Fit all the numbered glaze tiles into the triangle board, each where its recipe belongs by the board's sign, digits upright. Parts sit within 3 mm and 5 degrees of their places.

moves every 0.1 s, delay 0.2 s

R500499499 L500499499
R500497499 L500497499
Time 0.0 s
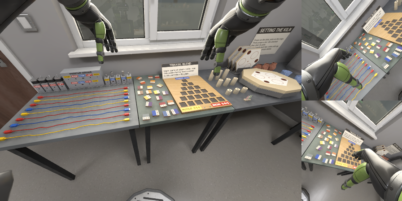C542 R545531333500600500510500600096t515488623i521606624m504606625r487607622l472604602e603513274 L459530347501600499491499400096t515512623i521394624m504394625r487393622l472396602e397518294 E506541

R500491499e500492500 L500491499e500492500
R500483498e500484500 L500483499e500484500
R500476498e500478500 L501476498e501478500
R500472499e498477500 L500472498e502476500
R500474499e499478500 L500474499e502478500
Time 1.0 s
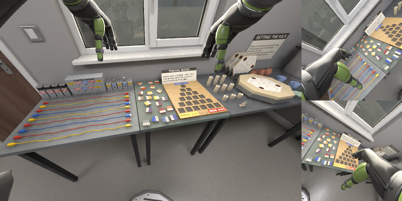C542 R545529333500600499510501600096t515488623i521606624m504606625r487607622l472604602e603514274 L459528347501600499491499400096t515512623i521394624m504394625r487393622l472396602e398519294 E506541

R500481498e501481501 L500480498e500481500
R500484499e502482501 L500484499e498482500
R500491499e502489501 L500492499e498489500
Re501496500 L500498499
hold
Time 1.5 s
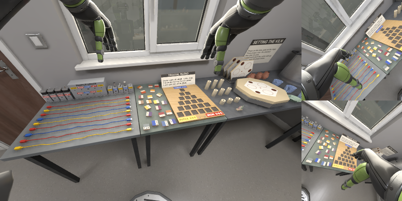C542 R545531333500600500510500600096t515488623i521606624m504606625r487607622l472604602e603514274 L459530347501600499491499400096t515512623i521394624m504394625r487393622l472396602e397519294 E506541

hold
hold
hold
R500499499 B505495496
B514486487
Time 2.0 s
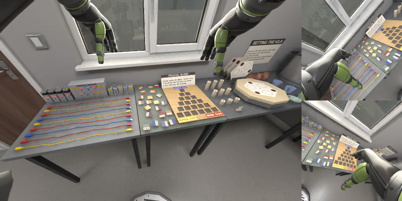C542 R545531332500600499510501600096t515488623i521606624m504606625r487607622l472604602e603513274 L459530347501600499491499400096t515512623i521394624m504394625r487393622l472396602e397518294 E506541

B524475476
B533466468
B538460464
B538459464
B534464468
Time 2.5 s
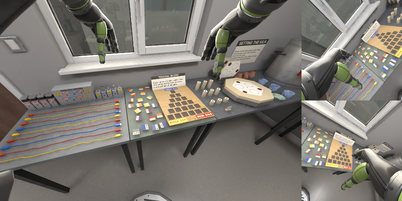C542 R546531333500600500510500600096t515488623i521606624m504606625r487607622l472604602e602514274 L460530348501600499491499400096t515512623i521394624m504394625r487393622l472396602e396518292 E506541

B526472475
B516483484
B507493492
B509494492
B520486484
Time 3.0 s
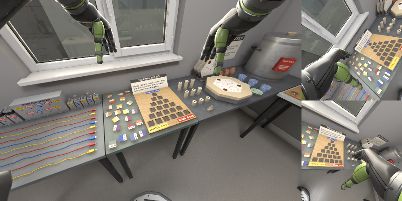C542 R544531331500600499510501600096t515488623i521606624m504606625r487607622l472604602e601513272 L458530346500600499491499400096t515512623i521394624m504394625r487393622l472396602e394518291 E505541

B533476474
B542469467
B546466464
B545468465
B538473471
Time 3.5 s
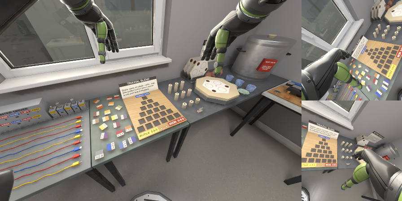C542 R546532333500600499510501599096t515488623i521606624m504606625r487607622l472604602e602514273 L461530348501600499491499400096t515512623i521394624m504394625r487393622l472396602e396518291 E506541

B526481479
B512491489
B506496494
B513494490
B526487481
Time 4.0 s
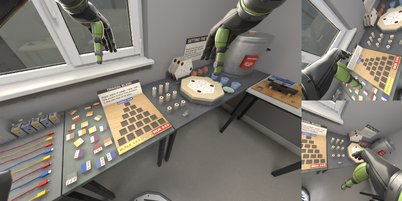C542 R544531331500600499510501600096t515488623i521606624m504606625r487607622l472604602e602513272 L458530346500600499491499400096t515512623i521394624m504394625r487393622l472396602e394518291 E505541

B538481473
B546477468
B548475466
B545476467
B538480472
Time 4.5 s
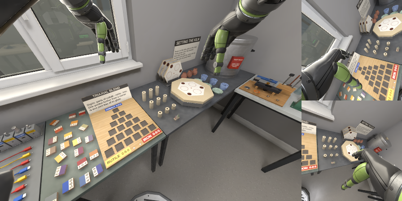C542 R545532333500600499510501599096t515488623i521606624m504606625r487607622l472604602e602514273 L460530348501600499491499400096t515512623i521394624m504394625r487393622l472396602e396518290 E506541

B527486480
B514493489
hold
hold
hold
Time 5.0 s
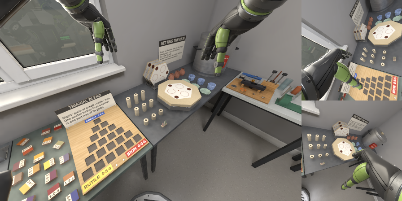C542 R544531331500600499510501600096t515488623i521606624m504606625r487607622l472604602e602513272 L459530346500600499491499400096t515512623i521394624m504394625r487393622l472396602e395518291 E505541

hold
hold
hold
hold
hold
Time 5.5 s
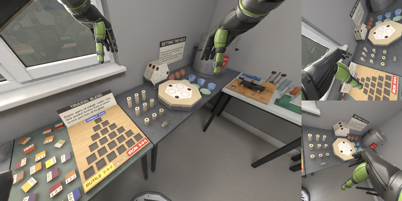C542 R545531333500600499510501599096t515488623i521606624m504606625r487607622l472604602e603513274 L459530348501600499491499400096t515512623i521394624m504394625r487393622l472396602e397518294 E506541

hold
hold
E508501
E529504
E562508
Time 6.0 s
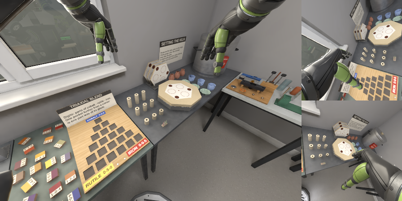C542 R545531332500600500510500599096t515488623i521606624m504606625r487607622l472604602e604513274 L459530347501600499491499400096t515512623i521394624m504394625r487393622l472396602e397518294 E506541

E596512
E623516
E638518
E638518
E624516
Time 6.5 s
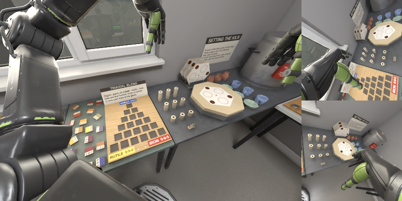C545 R582530305500600499550501587096t515488623i521606624m504606625r487607622l472604602e612512227 L510529353500600499451499413096t515512623i521394624m504394625r487393622l472396602e431517329 E530544

E597513
E560508
hold
hold
hold
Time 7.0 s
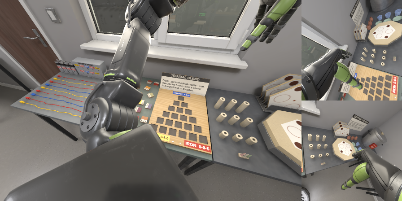C549 R609529250500600500588501548096t515488623i521606624m504606625r487607622l472604602e593511168 L573528329499600499413499451096t515512623i521394624m504394625r487393622l472396602e493516350 E561549

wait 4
L500500499
L502501499500501499500
L505502500500502497500
L508503500500502496500
L511505500500503494500
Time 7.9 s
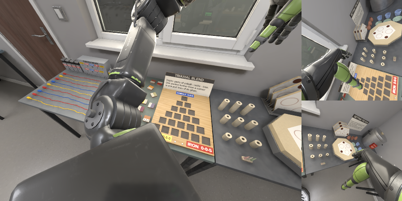C549 R609529248500600500589501546096t515488623i521606624m504606625r487607622l472604602e592511166 L575528327500600499411499454096t515512623i521394624m504394625r487393622l472396602e496516350 E563549

L514507500500505493500
L516508500500505491500
L519508499499506490500
L520509499500507489500e502519507
L521509499500508487500e502523508
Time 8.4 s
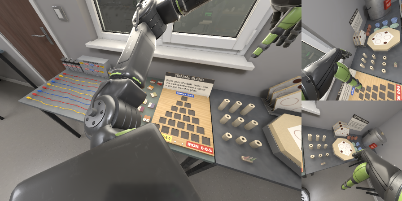C549 R609529248500600500589501546096t515488623i521606624m504606625r487607622l472604602e592511166 L583531328511599498409510460096t515512623i521394624m504394625r487393622l472396602e496521352 E563549

L521509498500509485500e499524508
L520509496501509484500e497525508
L518508495502510483500e497525507
L517507493502511482500e495526507
L514507491502512481500e493529507
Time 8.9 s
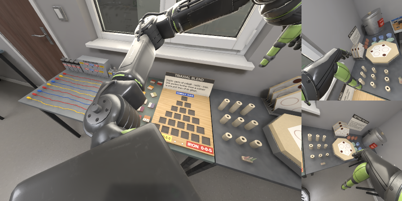C549 R609529247500600500589501546096t515488623i521606624m504606625r487607622l472604602e592511166 L595536327534594495409532474096t515512623i521394624m504394625r487393622l472396602e496532356 E563549

L510505489503512480500
L506502493506512478500
L502497502513510476500
L497492512521507474500
L491490516527505474500
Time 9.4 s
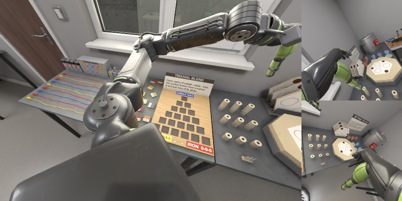C549 R609529247500600500589501546096t515488623i521606624m504606625r487607622l472604602e592511166 L603539323564577491423564496096t515512623i521394624m504394625r487393622l472396602e491546360 E563549

L486492514532505475500
L482497508535506477500
L478503500538507479500
L475511492540509482500
L472520486542511485500e473506498
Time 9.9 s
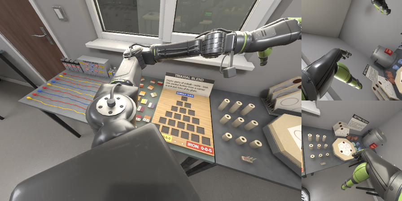C549 R609529247500600500589501546096t515488623i521606624m504606625r487607622l472604602e592511166 L599535330591539511460581543096t515512623i521394624m504394625r487393622l472396602e478556361 E563549

L470529482543513488500
L467540480543515492500
L464549481543517495500e474499495
L462557483543518499500e475499495
L458563487543520502500e475495495
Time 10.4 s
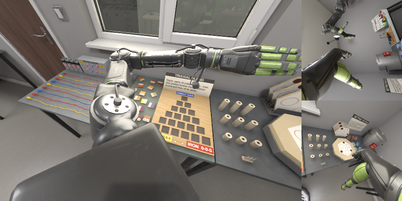C549 R609529248500600500589501546096t515488623i521606624m504606625r487607622l472604602e592511166 L584546323600505506493531595096t515512623i521394624m504394625r487393622l472396602e463559360 E563549

L454567493542521506500e477493494
L450568500540522509500e479492493
L447566508538522512500e481491493
L443563515536522515500
L440556521533522518500
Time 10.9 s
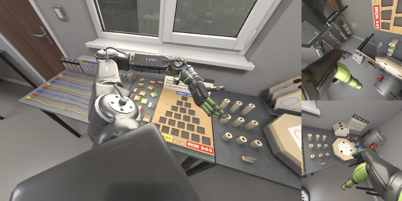C549 R609529248500600500589500546096t515488623i521606624m504606625r487607622l472604602e592511166 L561580317595517475530457585096t515512623i521394624m504394625r487393622l472396602e450556357 E563549

L438548527531521520500
L438540531529520521500
L439531533526519521500
Re500500500 L442522534524517521500e492486495
L446513534522515521500
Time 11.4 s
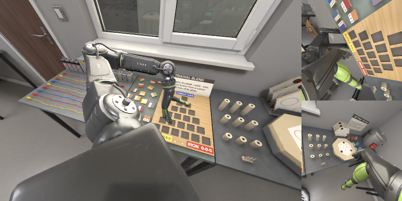C549 R609529248500600500589501546096t515488623i521606624m504606625r487607622l472604602e592511166 L528611329569563463573438529096t515512623i521394624m504394625r487393622l472396602e441550353 E563549

L450506533520513521500
L455499531518511520500
L460495528516510519500
L466492524513508517500
L472491520511506514500
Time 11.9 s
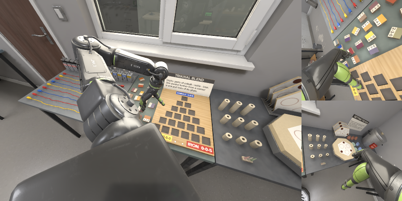C549 R609529248500600500589501546096t515488623i521606624m504606625r487607622l472604602e592511166 L498619348530593480593467486096t515512623i521394624m504394625r487393622l472396602e437543350 E563549

L477490517510505512500
L482491513508504510500
L486492509506503508500
L491494506504502505500
L495496502502501503500
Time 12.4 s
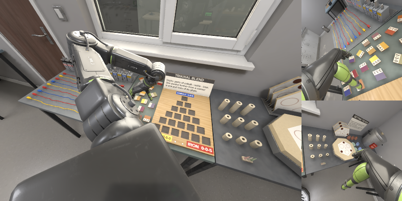C549 R609529248500600500589501546096t515488623i521606624m504606625r487607622l472604602e592511166 L482615359503600497595496471096t515512623i521394624m504394625r487393622l472396602e436539349 E563549

L499498500
hold
hold
hold
hold
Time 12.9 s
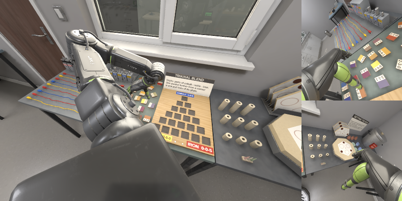C549 R609529248500600500589501546096t515488623i521606624m504606625r487607622l472604602e592511166 L479613361498600500595502469096t515512623i521394624m504394625r487393622l472396602e435538349 E563549

L500498498
hold
L500498498
L500498498
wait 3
Lr500504501
Li501500500m501500500r500524499l501512505
Li502500500m502500500r501557481l504543504
Li502500500r502558455l507562480
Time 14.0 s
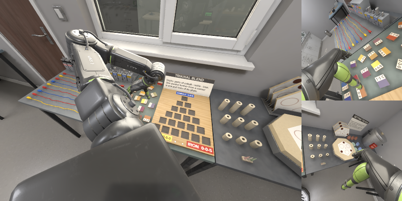C549 R609529248500600500589501546096t515488623i521606624m504606625r487607622l472604602e592511166 L479613361498600500595502469096t515512623i521394624m504394625r488397622l472396603e435538349 E563549

Lr503535451l505547455
Lr501509467l502519458
Ll500501480
Lr500500495l500499494
L500502499t500492501i500511501m500508500l501499497
